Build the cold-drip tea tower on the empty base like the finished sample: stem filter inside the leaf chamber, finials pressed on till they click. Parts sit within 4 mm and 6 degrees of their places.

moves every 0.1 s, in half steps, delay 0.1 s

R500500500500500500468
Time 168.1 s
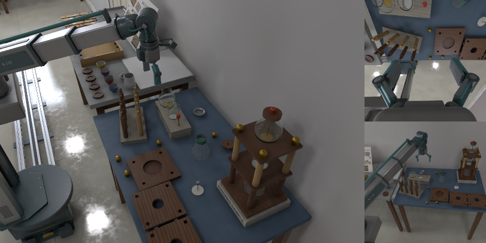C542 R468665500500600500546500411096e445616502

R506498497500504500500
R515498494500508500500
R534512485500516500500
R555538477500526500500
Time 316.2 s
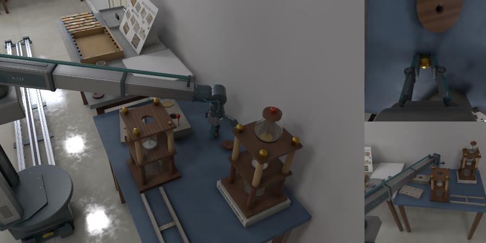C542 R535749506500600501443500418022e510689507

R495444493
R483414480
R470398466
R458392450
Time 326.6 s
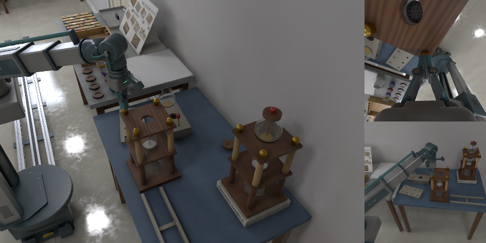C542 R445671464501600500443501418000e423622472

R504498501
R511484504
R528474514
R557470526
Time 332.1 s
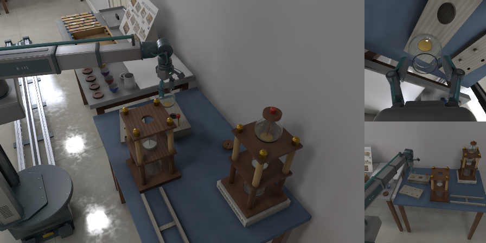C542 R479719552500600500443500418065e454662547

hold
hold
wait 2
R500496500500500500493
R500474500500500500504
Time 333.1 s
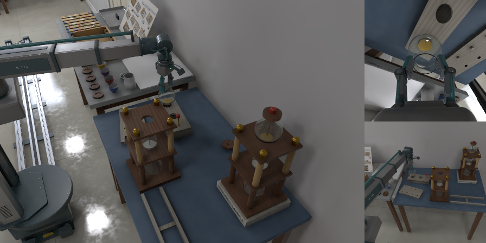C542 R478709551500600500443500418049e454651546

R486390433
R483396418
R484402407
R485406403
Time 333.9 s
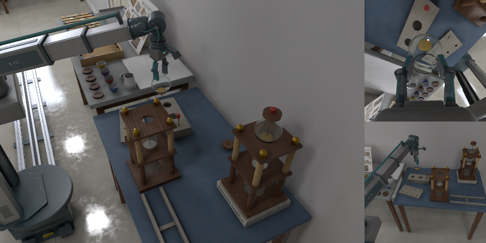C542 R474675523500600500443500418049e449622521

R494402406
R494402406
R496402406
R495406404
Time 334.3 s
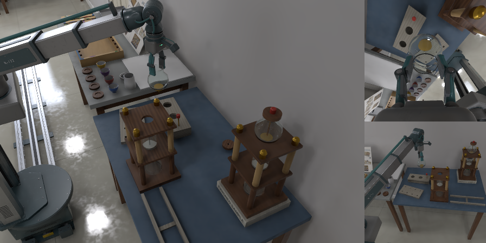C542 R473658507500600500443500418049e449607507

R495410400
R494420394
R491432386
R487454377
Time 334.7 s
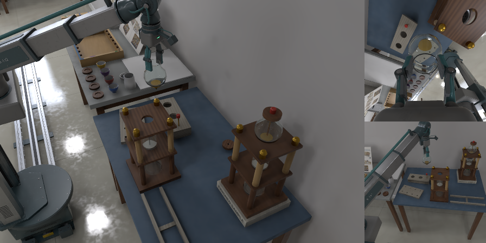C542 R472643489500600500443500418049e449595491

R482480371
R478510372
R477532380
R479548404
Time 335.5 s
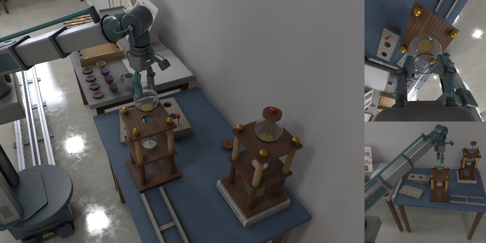C542 R467649457500600500443500418049e444601464

hold
hold
R498508502
R498520502
R498538502
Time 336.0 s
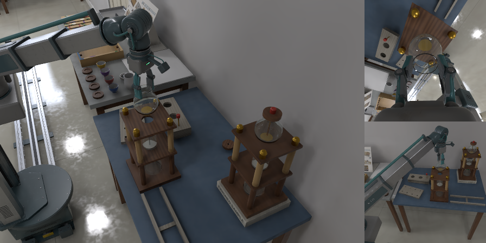C542 R466650456500600500443500418049e444602464

R498548502
R498546502
R500538500
R500522500
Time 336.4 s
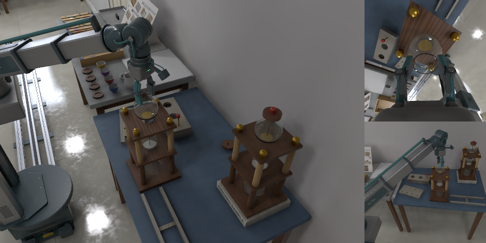C542 R466657457500600500443500418049e444609465

hold
hold
hold
R500502500500500500525
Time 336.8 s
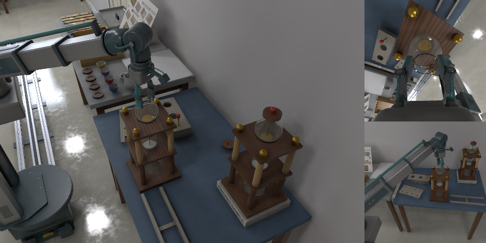C542 R466659457500600500443500418049e444610465

hold
hold
hold
hold
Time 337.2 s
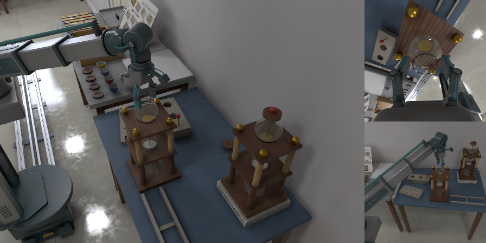C542 R466659457500600500443500418074e444610465

hold
R500486500
R502464502
R519450505498498498500
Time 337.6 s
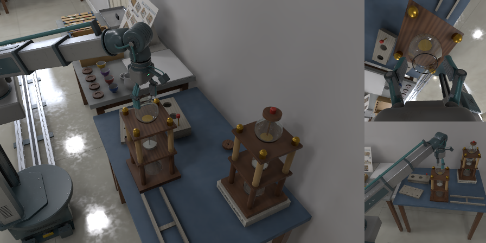C542 R466657457500600500443500418074e444609465

R544452509497494496500
R575476515495492493500
R602506521495490491500
R616534529495488491500
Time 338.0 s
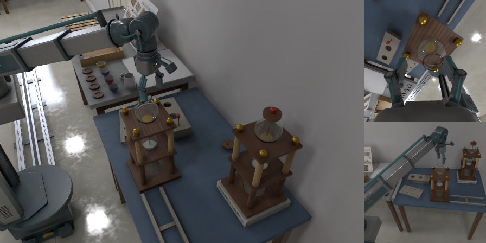C542 R477652459504600498446500416074e452604467

R618554532495488491500
R614570533495488491500
R608580534495490493500
R602588535497492494500
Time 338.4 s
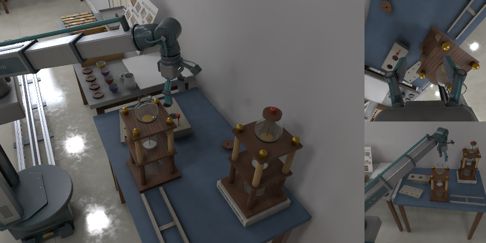C542 R494661464508600495452500413074e464610472

R597592536497492494500
R593596536499492494500
R591598537499492494500
R589602537499494494500
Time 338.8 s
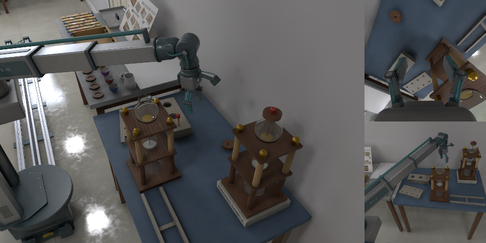C542 R512679471512599494456500410074e482627479

R585604538497494496500
R580606536497494496500
R579608538497492496500
R576610537499494494500
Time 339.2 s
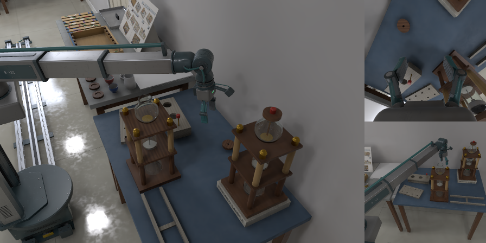C542 R525695476513599493459499409074e491639483

R575610537499494494500
R571612538499494496500
R569614538499494496500
R564616535499494496500
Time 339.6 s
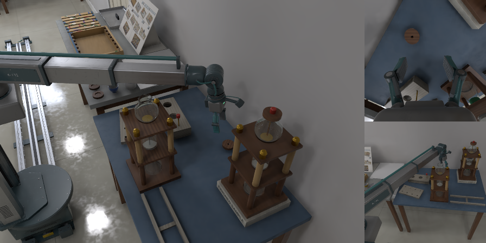C542 R539716483516598493463500407074e505660491

R558620534499494496500
R549614531497496496500
R536604525497496496500
R523578515
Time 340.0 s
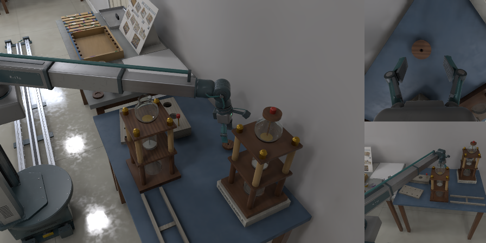C542 R548736489518598493465499406074e513678496

R509544507
hold
R500502500
hold
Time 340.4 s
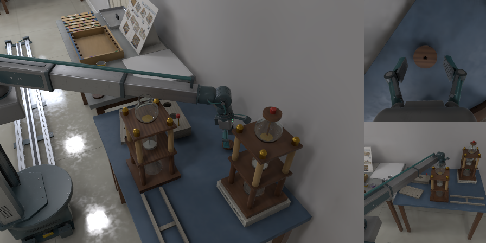C542 R549741490519598493466500406074e514683496

hold
R502518500502500500500
R504534499
R504544497
R502540498
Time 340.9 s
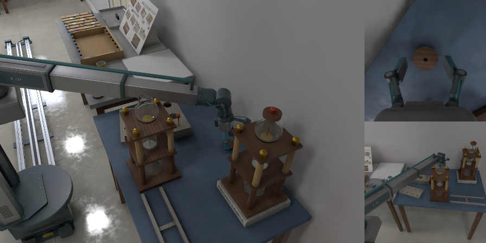C542 R550745489519598493466500406074e514687496

R500526500
R500512500
hold
hold
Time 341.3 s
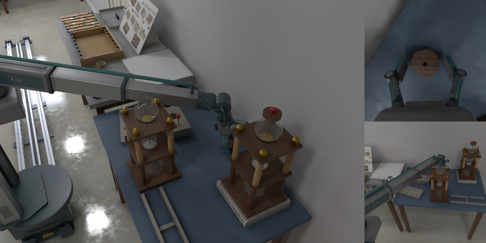C542 R550749489519598493466500406074e514690496

hold
R500500500500500500477
hold
hold
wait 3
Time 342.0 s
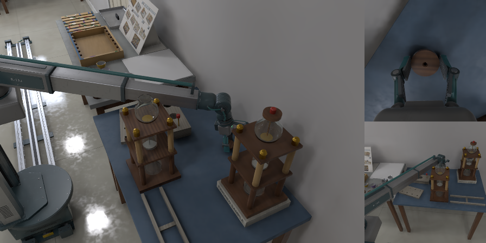C542 R550749489519598493466500406056e514690496

R498486500
R494460499500500500495
R481428495
R464400489
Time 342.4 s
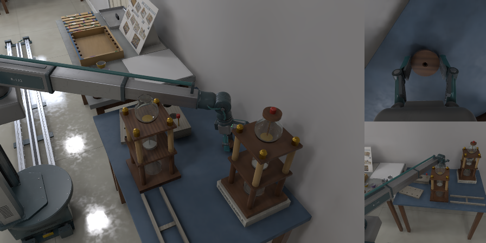C542 R549745489519598493466500406055e513685496

R445388486
R434382482
R426386479
R422386478
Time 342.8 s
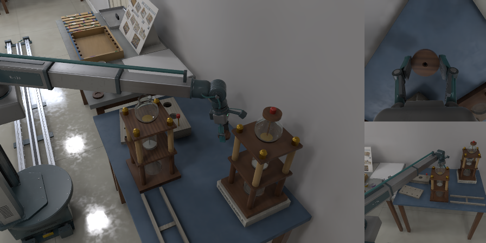C542 R540726487520598493466500406055e503668493

R420390478
R420388478
R421388476
R421388476
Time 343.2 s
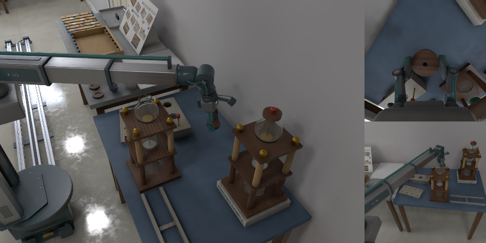C542 R528710483520598493466501406055e492655491

R423388475
R423388475
R423390473
R420390470
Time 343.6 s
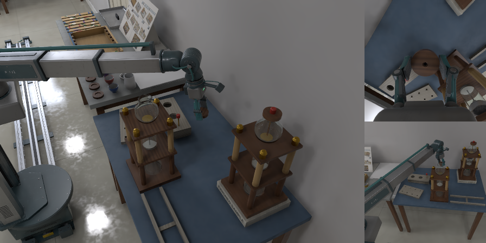C542 R515690479520598493466501406055e480638487

R420390470
R418392468
R416396466
R413400461
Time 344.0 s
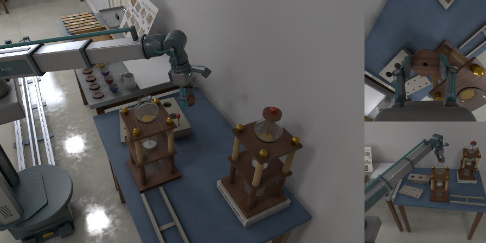C542 R500669473520598494466501406055e463618481

R408406457
R402416454
R395430449
R392448446
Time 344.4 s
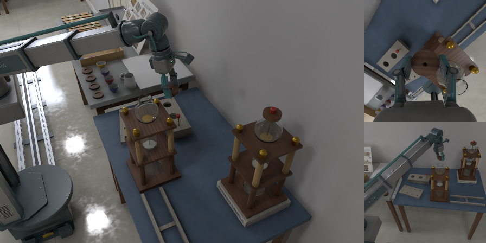C542 R484654466520598494466501406055e448605475

R403472448
R423498459
R449514473
hold
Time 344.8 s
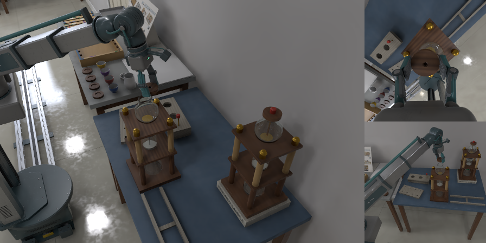C542 R468649458520598494466501406055e434603469

hold
R498502498
hold
R500500500
R500502500
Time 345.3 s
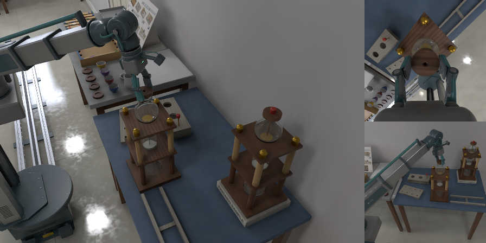C542 R466651457519598493466500406055e433604468

R500510500
R500518500
R500526500498500500500
R500528500
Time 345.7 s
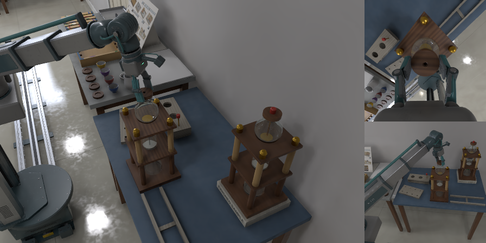C542 R466653457519598493466500406055e433606468

R500522500
hold
hold
hold
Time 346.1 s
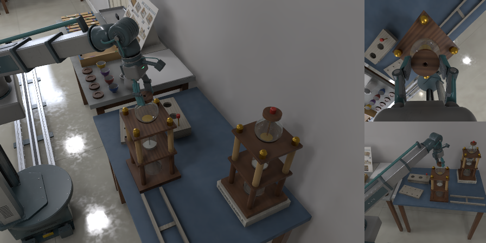C542 R466656457519598493466500406055e433609469

hold
R500502500500500500513
hold
hold
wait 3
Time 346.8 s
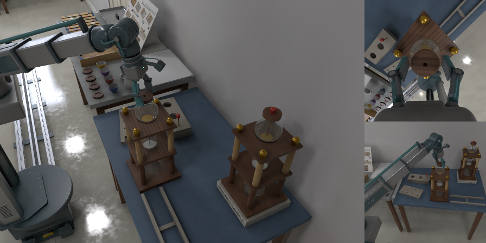C542 R466656457519598493466500406068e433609469

R500496500
R502476502
R503454508
R516444528
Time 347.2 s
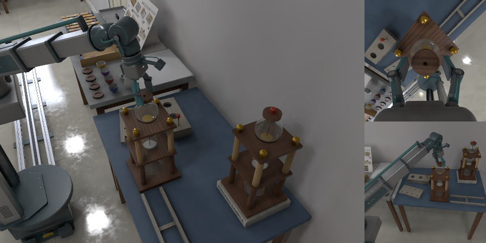C542 R466653457519598493466500406068e433606469

R531450554
R549472583
R560496602
R563530604
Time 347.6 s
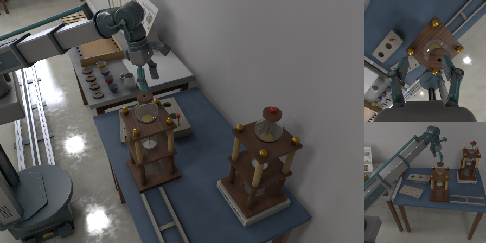C542 R473647469519598493466500406068e440601479

R560562598
R552590585
R544606576
R537616571
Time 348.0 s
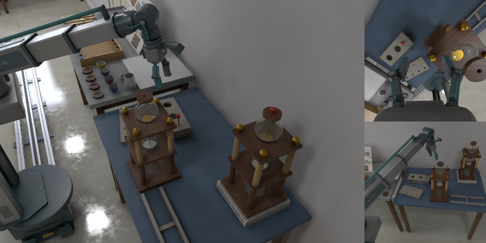C542 R483660484519598492466499406068e448612492

R533618568
R531618568
R527618569
R525618569
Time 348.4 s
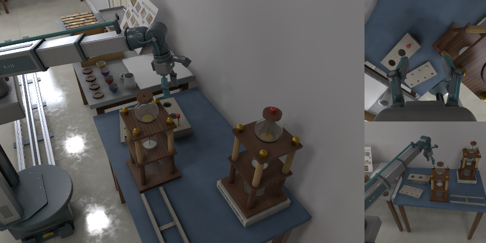C542 R488680496519598492466499406068e453629503

R523620569
R520622566
R519622560
R516620548
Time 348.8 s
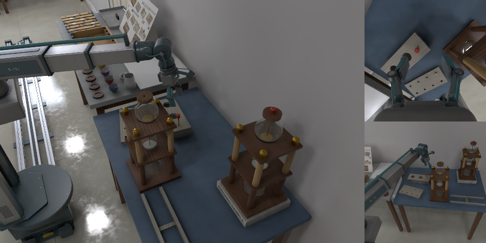C542 R491698506519598492466499406068e455643510

R511612533
R505592519
R501572508
R498552502
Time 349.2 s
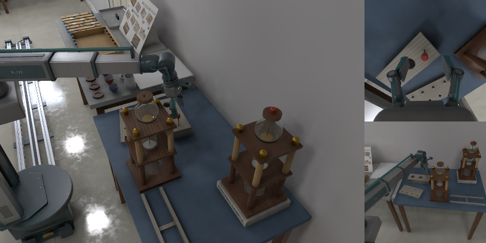C542 R493718512519598493466499406068e457662516

R500538500
R500524500
hold
hold
